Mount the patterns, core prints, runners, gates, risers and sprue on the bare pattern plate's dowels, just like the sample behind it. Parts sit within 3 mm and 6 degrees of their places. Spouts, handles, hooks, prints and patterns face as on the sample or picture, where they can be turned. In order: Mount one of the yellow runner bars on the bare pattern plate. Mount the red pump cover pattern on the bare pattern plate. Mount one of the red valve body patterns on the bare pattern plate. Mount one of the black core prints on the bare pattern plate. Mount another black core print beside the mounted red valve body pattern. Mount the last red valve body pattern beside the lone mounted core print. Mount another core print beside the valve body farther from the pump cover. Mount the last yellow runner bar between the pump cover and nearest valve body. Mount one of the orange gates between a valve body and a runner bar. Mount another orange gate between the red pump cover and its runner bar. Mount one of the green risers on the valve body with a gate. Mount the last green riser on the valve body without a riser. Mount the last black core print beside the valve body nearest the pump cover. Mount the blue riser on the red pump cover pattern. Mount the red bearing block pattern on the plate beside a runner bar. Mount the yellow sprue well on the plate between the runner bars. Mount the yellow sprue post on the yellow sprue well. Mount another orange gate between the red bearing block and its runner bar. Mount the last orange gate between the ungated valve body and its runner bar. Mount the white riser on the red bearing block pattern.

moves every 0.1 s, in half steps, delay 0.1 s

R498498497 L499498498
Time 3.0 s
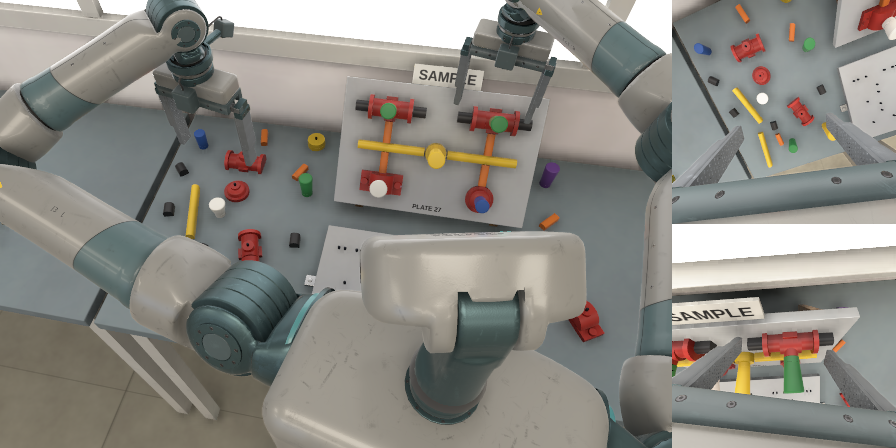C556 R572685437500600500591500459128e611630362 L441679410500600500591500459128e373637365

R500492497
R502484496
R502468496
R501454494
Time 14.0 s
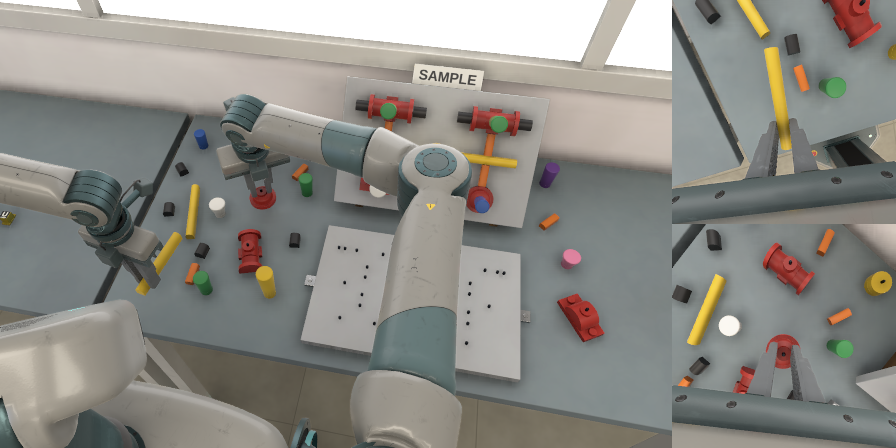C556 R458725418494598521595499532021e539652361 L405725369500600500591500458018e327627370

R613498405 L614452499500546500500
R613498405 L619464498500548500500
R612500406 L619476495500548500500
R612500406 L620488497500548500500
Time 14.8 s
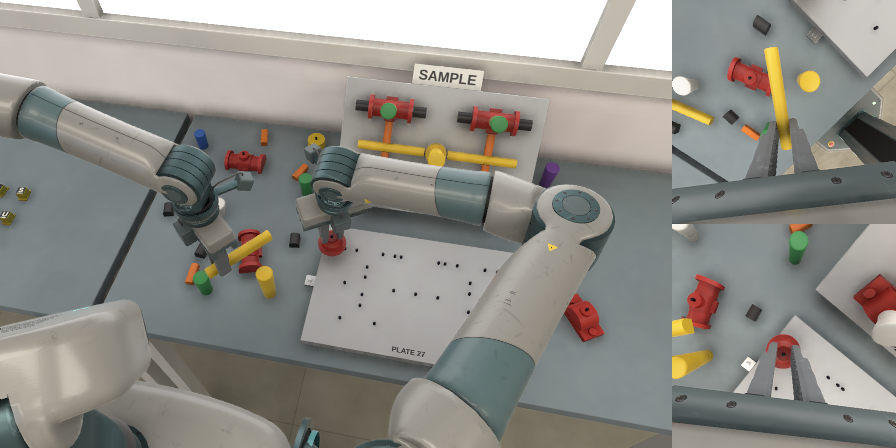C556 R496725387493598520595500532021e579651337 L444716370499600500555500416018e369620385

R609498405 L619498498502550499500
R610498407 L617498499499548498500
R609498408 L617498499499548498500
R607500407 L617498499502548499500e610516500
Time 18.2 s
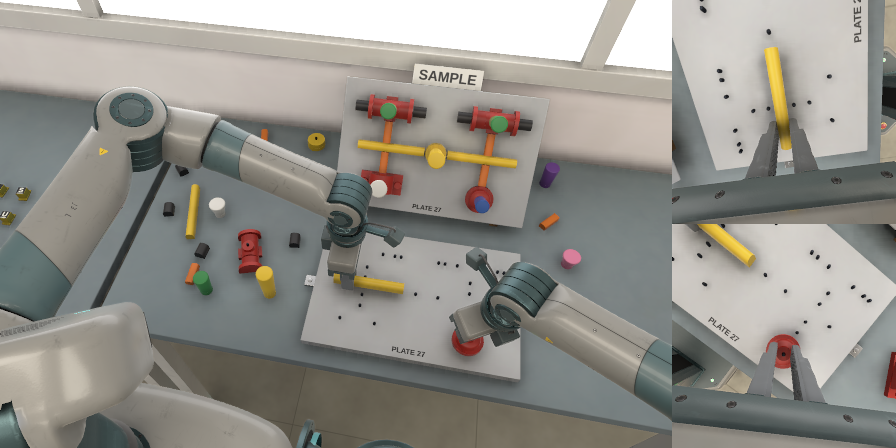C556 R553730339494598520595500531021e612650262 L500736371501600500479500402018e419641385

R497516500 L499518498
R497520500 L496518498501498502500e510510497
R497526500 L497522500e510512497
R499524498 L497520500e510510497
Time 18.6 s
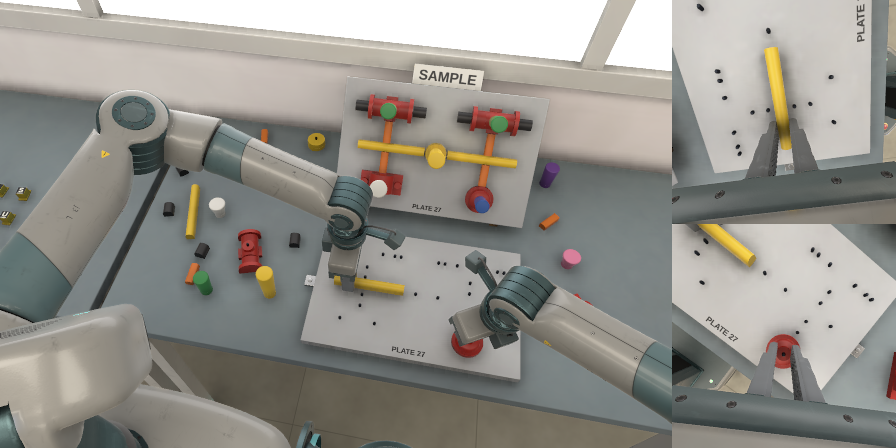C556 R553732339494598520595500531021e612651263 L500737371501600501479501402018e421642385

R499518498
R499510498 L497508500
R499504498 L497504500
R499502498
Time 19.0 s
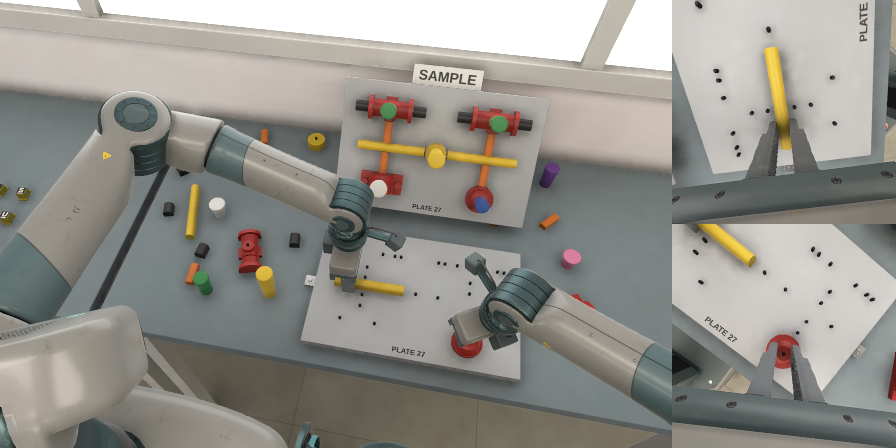C556 R553732339494598520595500531021e612650263 L500738371500600500479500402018e421642385

hold
L497502500
hold
hold
R499502498500500500510 L497502500500500500510
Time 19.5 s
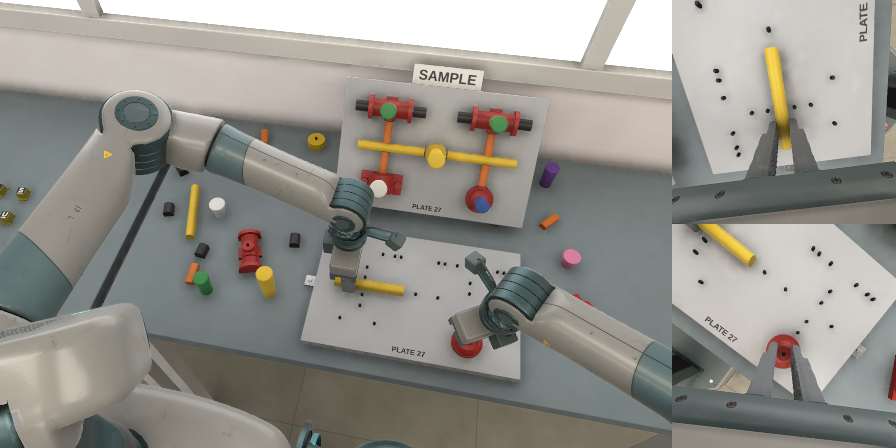C556 R553732339494598520595500531021e612650263 L500738371500600500479500402018e421642385

R499502498500500500507 L497502500500500500507
hold
hold
R497492500 L498496497
R496482501 L498484497
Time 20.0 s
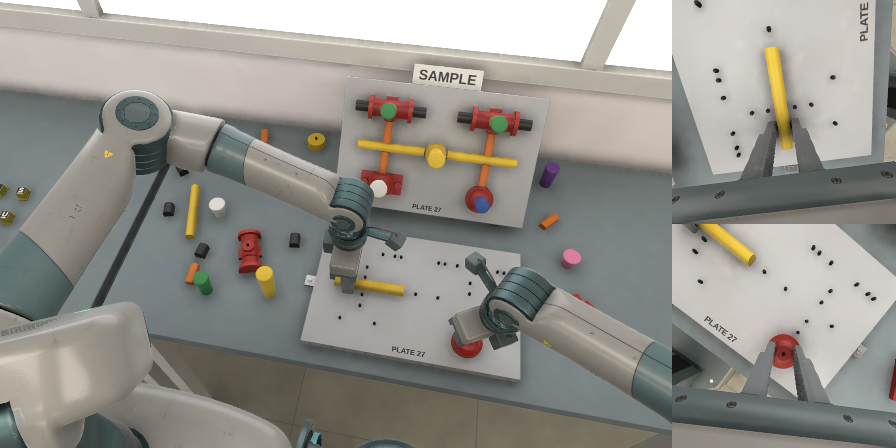C556 R553732339494598520595500531028e612650263 L500738371500600500479500402025e421642385

R489472508500504500500 L494468499502502499500
R478468521499512498500 L488452504
R464474539496522498500 L474450509500508500500
R450484560492530499500 L457454520500514500500
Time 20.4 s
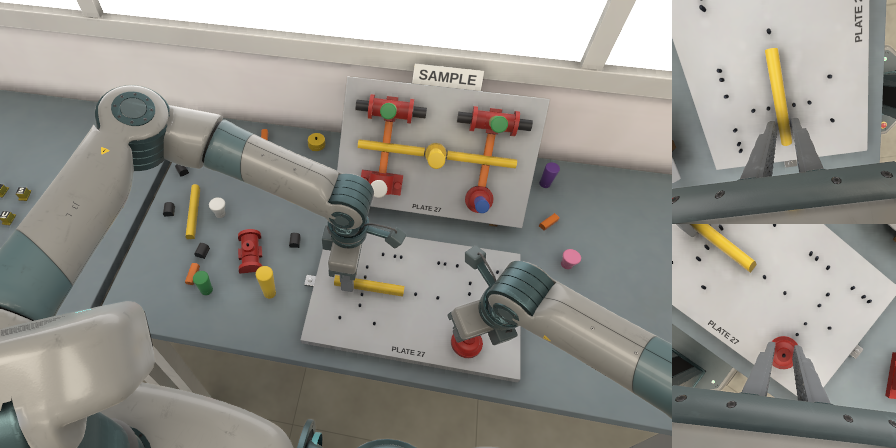C556 R552728341495598520596500527028e612650268 L499733371501600501479501402025e418638386

R438494574489538498500e474502652 L437468530500522500500e438476514
R430496583489542498500 L418482541500530500500e422482516
R424498582489546498500 L406490545500534500500
R419496579487546500500 L398496547500536500500
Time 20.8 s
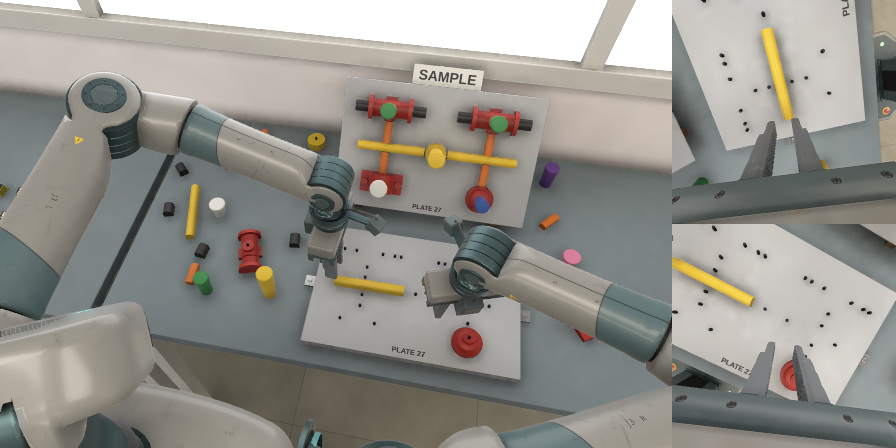C556 R542727354499599514600500505028e606651294 L488728377501600501466501406025e405634388

R415496574488546501500 L396498548500536500500
R413498573488546501500 L396498548500538500500
R410498570490546503500e427504623 L396500551498538501500e402500503
R408498567490546503500 L396500551501538502500
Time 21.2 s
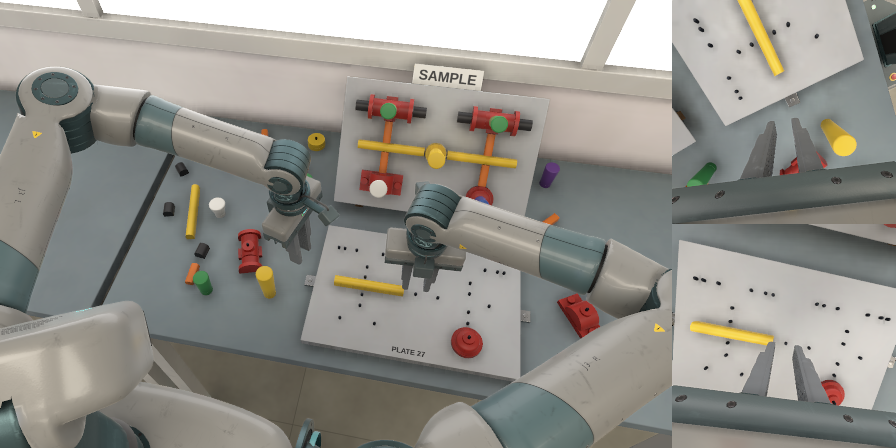C556 R528727367501600506598500478028e595652318 L471728385501600500446501416025e387634390

R406498561491546504540 L396498551501538502513
R403498558489546506540 L397498550501538502500
R400498553490546507540 L396498548500536500500
R398498551490546507537 L396498548500536500500e408502484
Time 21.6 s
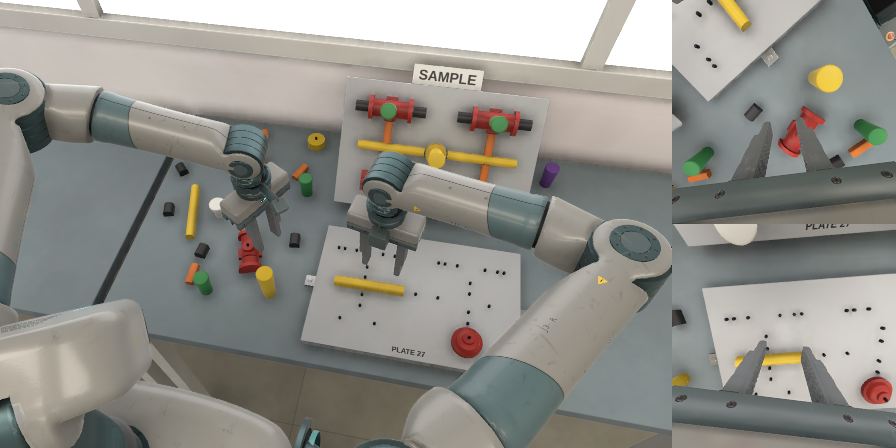C556 R512727377500600499588500452079e582653334 L454728394501600500429501430038e370634388

R395498547492546506500 L396500551500536500500e411504482
R394498542492546509500 L397498550501538502500e420502480
R392498536494546509500 L397498550501538502500e420504477
R391498532493546510500 L397498550501538502500e421504475
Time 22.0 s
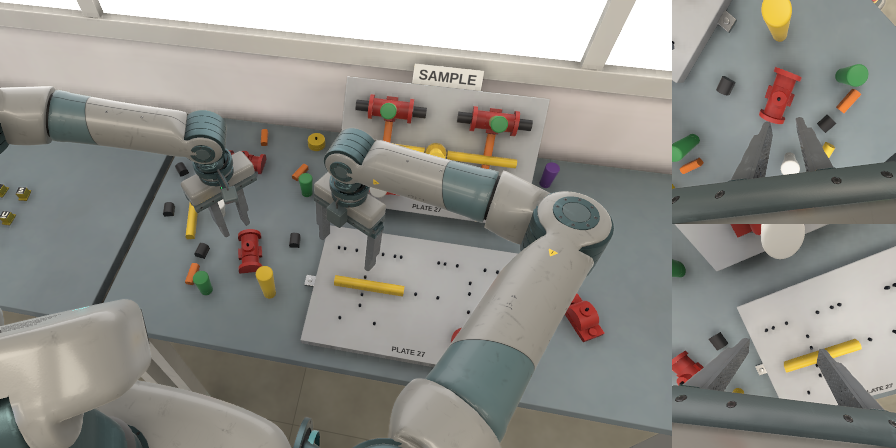C556 R494727386495600494572500430105e568655346 L436728403501600500415501447038e355634385

R390498527494546509500 L397498550500538500500
R390498523494546512500 L397498550500538500500
R389498519496546511500 L397500550501538502500
R389498516497546512500e435510534 L400500550501538502500
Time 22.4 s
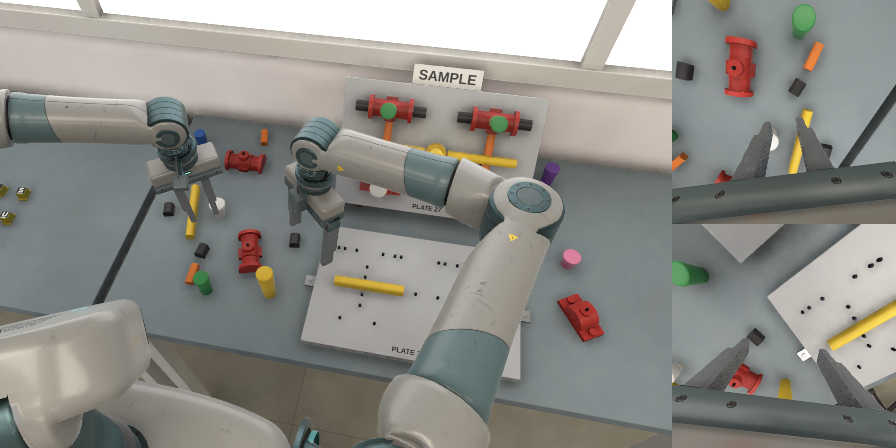C556 R475727390487599492550500413105e556658353 L419728412501600500406501467038e341635379

R390498510497544512500e436512531 L406500548501534502500
R390498507497544512500 L414504542501532502500
R400498503497542512500 L430512533501526502500e471510484
R414498499498536511500 L450526523501520502500e484514492
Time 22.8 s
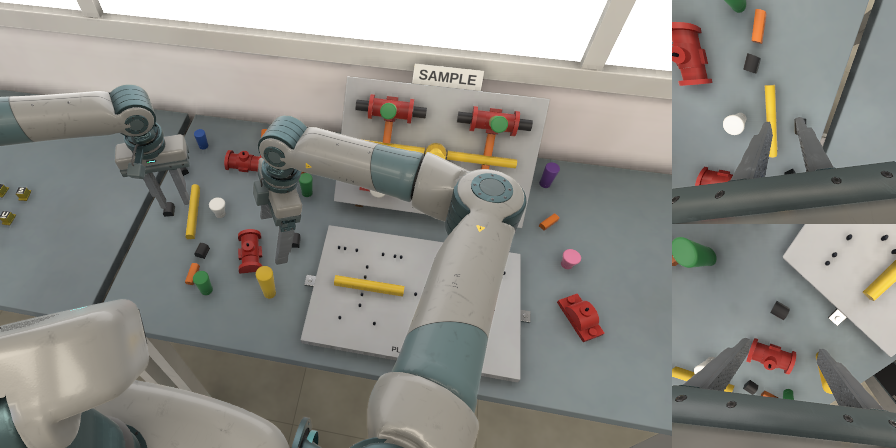C556 R456727392479598494526500403105e545660358 L403729420501600500401501487038e333637375

R439500498500526507500 L471532514
R463504498501516504500 L488532507500506500500
R483504498 L497524502
hold
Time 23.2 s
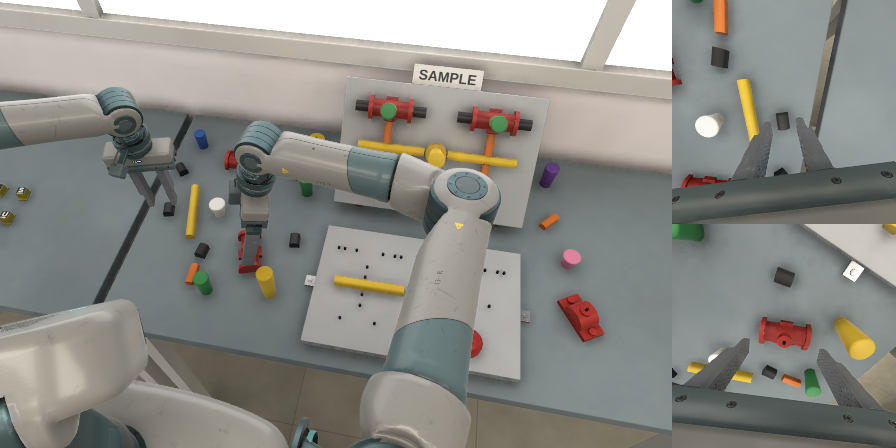C556 R446728393475597497511500401105e541661360 L397734422501600500400501494038e332640375

hold
L502498496
R500498497
hold
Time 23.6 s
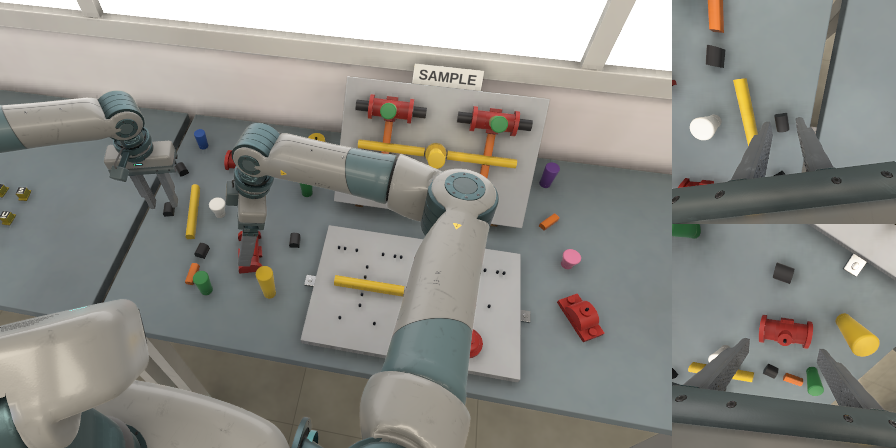C556 R446728393475597497510500401105e541662360 L397736422501600500400501494038e332640375

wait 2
R503498498 L503496498
R506498495 L505496496
hold
L505498496
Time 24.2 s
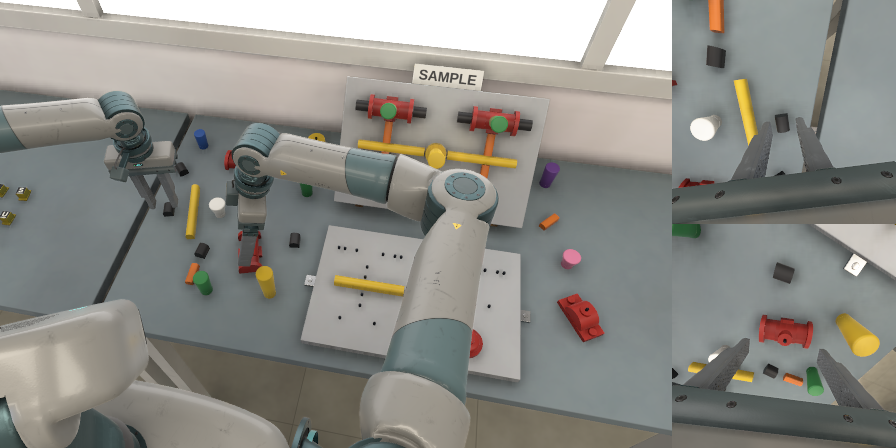C556 R446728392475597497510500401105e541662359 L398736422501600500400501494038e332640375

L503498498
hold
hold
R502516499 L502506499
R502532499501500502500 L503516500501500502500
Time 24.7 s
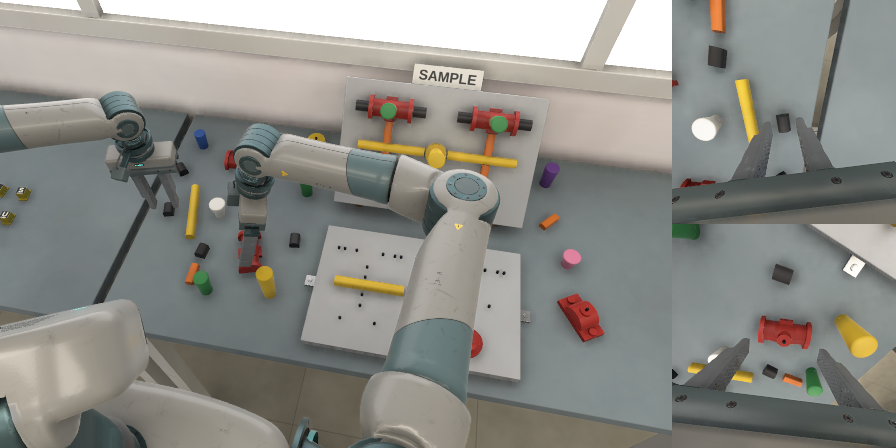C556 R446728392475597497510500401105e541662359 L398736422501600500400501494038e332640375

R502548499 L503526500
R500550500 L503530498
R500544500 L503528498
R500536497 L500520497
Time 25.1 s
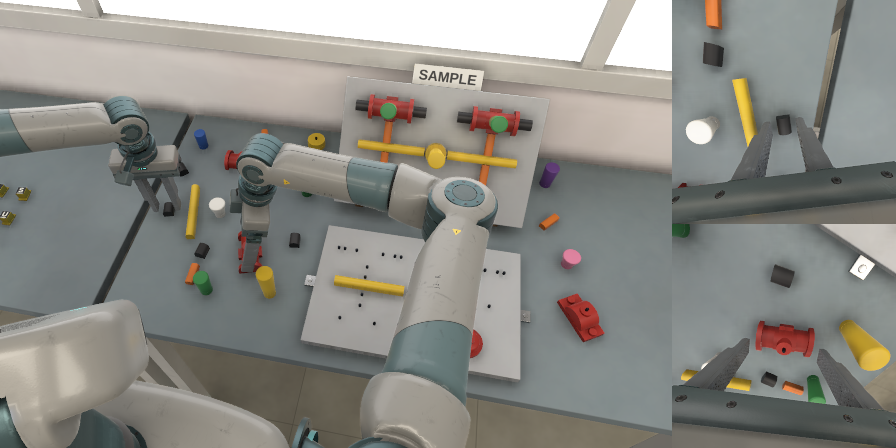C556 R446736393474597498510500401105e541667358 L398740422500600500400500494038e333643376

L500510497
L500504497
hold
R500500497500500500460 L502498499500500500463
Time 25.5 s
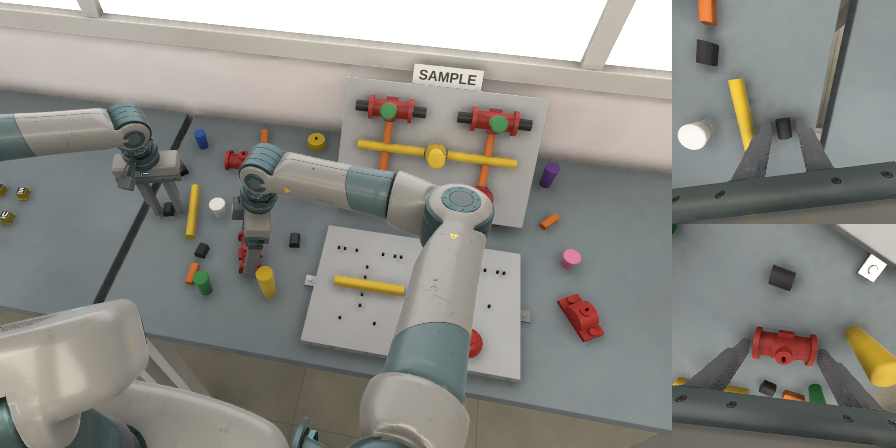C556 R446739393474597498510500401105e541669358 L398742423500600500400500494038e333644376

R500500497500500500460
R500500497500500500460
R500500497500500500490 L502498496
R502498499500500500490
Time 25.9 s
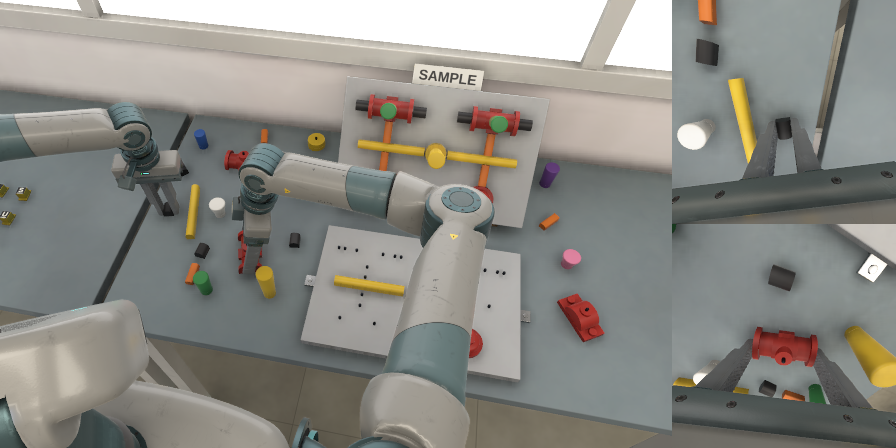C556 R446740393474597498510501401089e541669358 L398743422500600500400500494022e333644376

R502500499500500500490
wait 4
R500486497 L502486499
R503472498 L503472498
R509448496501498502500 L506452495500498500500e503474500
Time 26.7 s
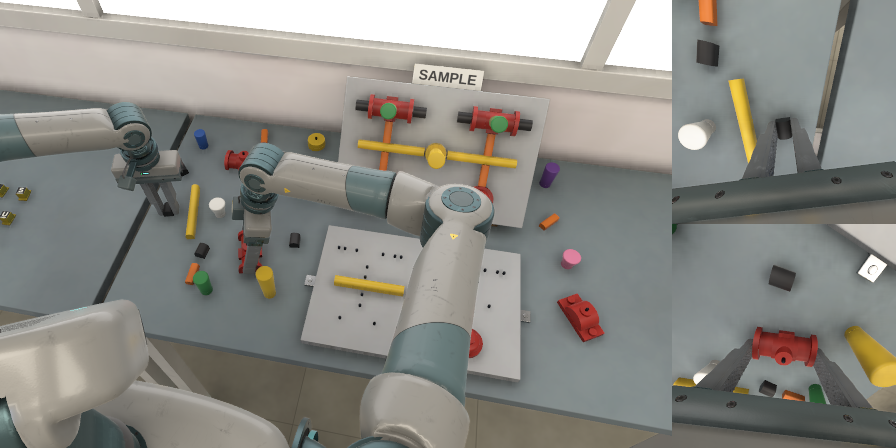C556 R446738393474597498510500401089e541668358 L398741423500600500400500494022e333643376

R521434494501494502500 L516438491500494500500e507468502
R547430490501486502500 L535434486501486502500e519464508
R576438488500478500500 L559440478500478500500e535468516
R602458483500468500500 L584456472500470500500
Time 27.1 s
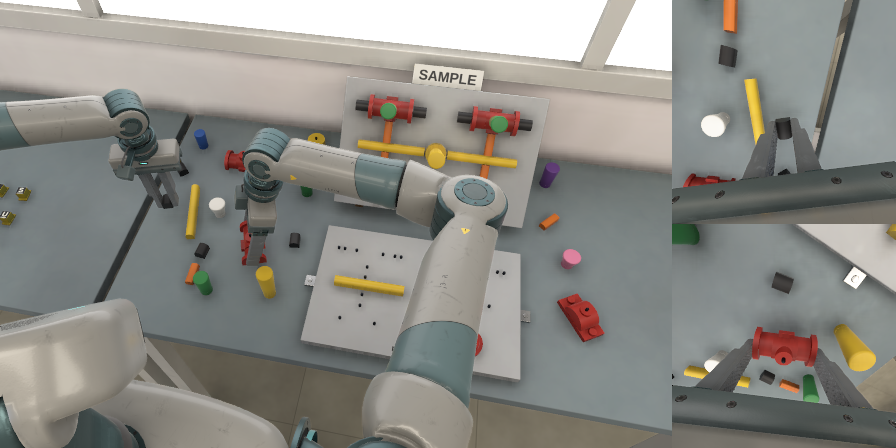C556 R452728392474596497517501401089e547662357 L403731421500600501401500487022e335637376

R621476481499462498500 L602474469500462500500
R630490480499460498500 L612488463500458500500
R634496479500458500500 L614496462500456500500
R633498477500458500500 L616498461500456500500e591496534
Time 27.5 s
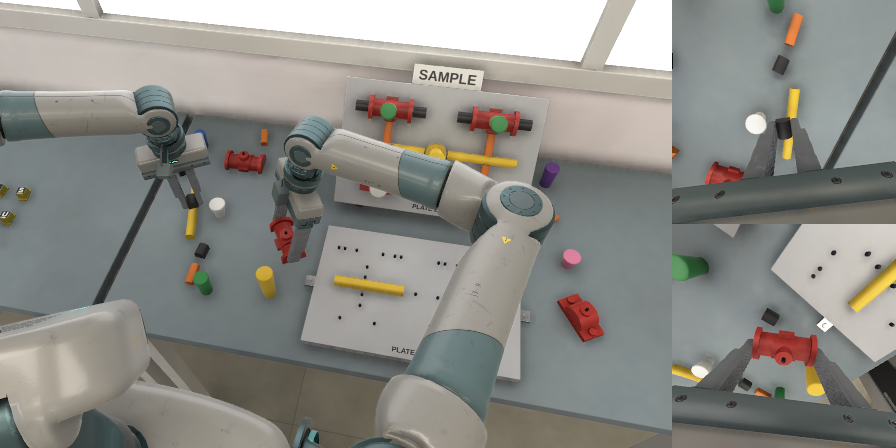C556 R473725389475596491539501408089e562660349 L421728416500600500406500465022e347635382

R635498476500458500500 L616498461500456500500e597496532
R633498477499458498500 L616498461502456499500e596496528
R636498478499458498500 L616498461500456497500e599502525
R634498479499458498500 L614498462500456497500e601502521
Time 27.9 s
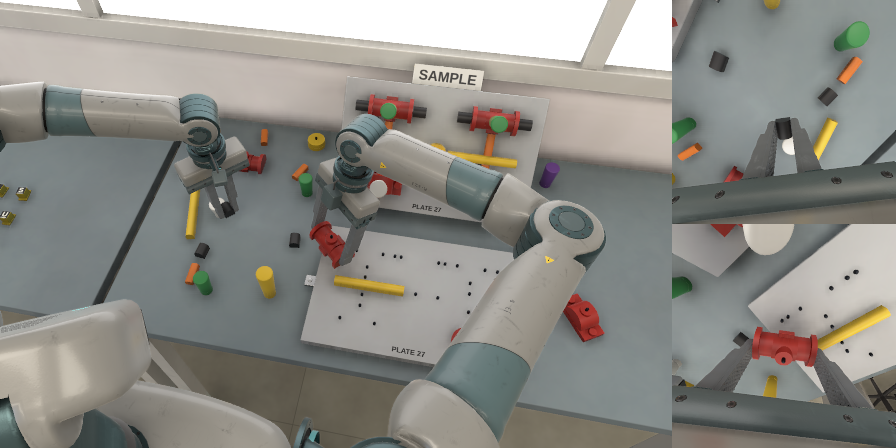C556 R496725386478596485560501420089e575659340 L440728409500600501419500442022e363634387

R634498479500458500500 L614498462499456498500e606500518
R634500479500458500500 L614498462500456500500e608504514
R634498479500458500500 L614498462502456499500e610506510
R632498479500458497500 L614498462502456499500e609510505
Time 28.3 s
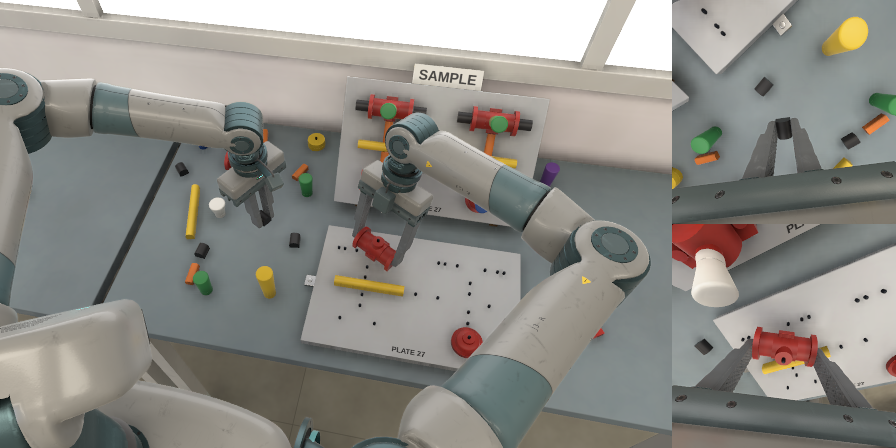C556 R519725383482596480578502437089e585658330 L460728404499600500436500423022e380634389

R632498479500458497500 L614500462500456497500e613506500
R632498479500458497500 L614500462499456498500e609510495
R632498479500458500500 L612498463499456498500e616510491
R627498479500460500500 L605500463502458499500
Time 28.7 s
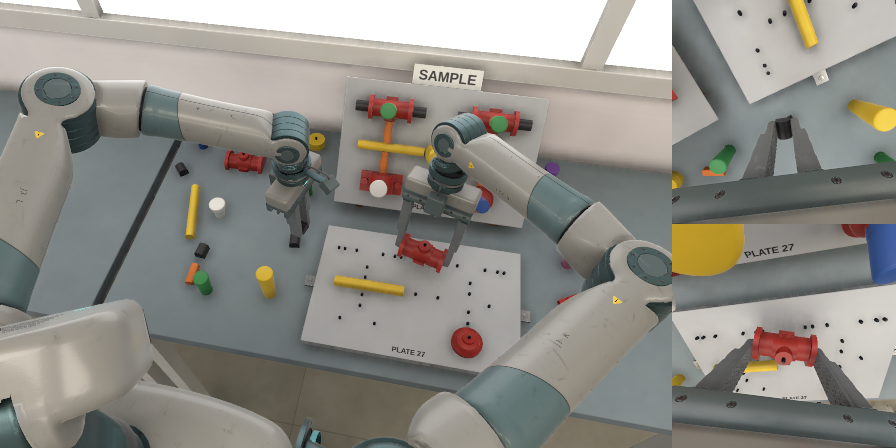C556 R542725380488596477591502458089e592656321 L480728398500600500458500409022e399635389

R618502481500462497500 L598502467502462499500
R595514483500470497500 L577514472502470499500
R568528487500478497500 L556526481500478497500
R538536491499486498500 L529534488
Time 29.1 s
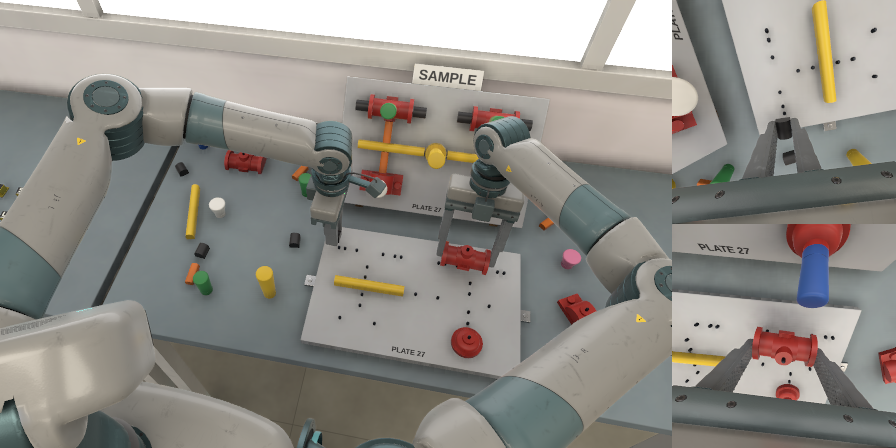C556 R560728377493597475597501476089e596656315 L495731393499600500477500403022e413637387

R518534497 L512534493
R504522499 L502522499500498500500
R499510498502500499500 L499510498
hold
